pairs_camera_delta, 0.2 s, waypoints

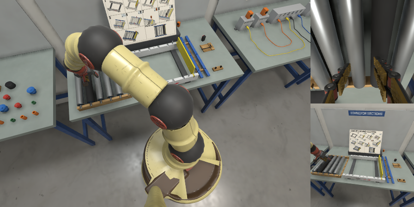R -422 -176 971, -12 5 99, -96 26 -13, 52. Base. Camera 902, 1 -44 -90

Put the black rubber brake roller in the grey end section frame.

position x=-34 y=+12 z=-1 rotation rx=+0.0 ry=-0.5 rz=+0.0 | base forward=+0 left=+0 turn_left=+0.0
